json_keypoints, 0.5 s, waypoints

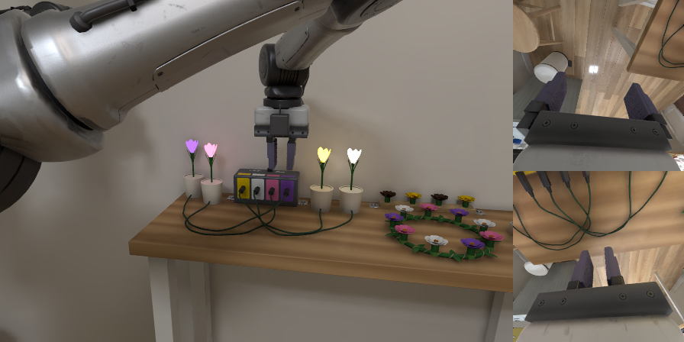R 473 -445 140, 0 0 -100, -1 -100 0, 22. L 447 -38 210, 0 0 -100, 0 -100 0, 94. Base. Camera -182 -515 310, 95 17 -28, 18 -98 0
{"right": {"points": [472.6, -444.4, 259.9, 473.2, -423.7, 139.9, 472.9, -465.6, 140.0]}, "left": {"points": [446.9, -38.3, 330.2, 446.8, -95.5, 210.2, 446.8, 18.5, 210.1]}, "base": [0.0, 0.0, 0.000]}

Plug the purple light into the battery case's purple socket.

{"right": {"points": [459.6, -444.3, 272.8, 459.5, -423.4, 152.7, 459.2, -465.4, 152.8]}, "left": {"points": [447.4, -38.4, 330.2, 447.4, -95.4, 210.2, 447.4, 18.6, 210.2]}, "base": [-0.4, 0.0, 0.000]}
